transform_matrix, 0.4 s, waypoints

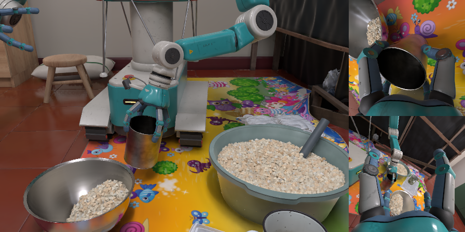R 462 -220 461, -12 99 -7, 97 10 -21, 126, tips 0 -73 123, 72 0 123, 0 72 123, -72 0 123. L 426 57 168, 24 -26 -93, -80 -61 -3, 91, tips 0 45 123, 54 0 123, 0 -59 123, -50 0 123. Camera 1148 228 520, -92 -11 -39, -12 99 0
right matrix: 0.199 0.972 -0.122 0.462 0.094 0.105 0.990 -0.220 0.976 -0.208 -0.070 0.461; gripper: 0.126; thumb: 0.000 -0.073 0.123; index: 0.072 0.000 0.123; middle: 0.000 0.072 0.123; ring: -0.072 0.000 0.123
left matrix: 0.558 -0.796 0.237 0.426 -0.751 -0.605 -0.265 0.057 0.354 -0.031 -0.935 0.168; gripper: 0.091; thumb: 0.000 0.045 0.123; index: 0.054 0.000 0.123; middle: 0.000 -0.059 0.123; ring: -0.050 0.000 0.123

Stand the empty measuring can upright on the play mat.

right matrix: 0.199 0.973 -0.122 0.462 0.093 0.105 0.990 -0.220 0.976 -0.208 -0.070 0.461
left matrix: 0.461 -0.824 0.328 0.424 -0.845 -0.521 -0.120 0.058 0.270 -0.222 -0.937 0.121; gripper: 0.076; thumb: 0.000 0.020 0.117; index: 0.004 0.000 0.108; middle: 0.000 -0.011 0.113; ring: -0.006 0.000 0.109
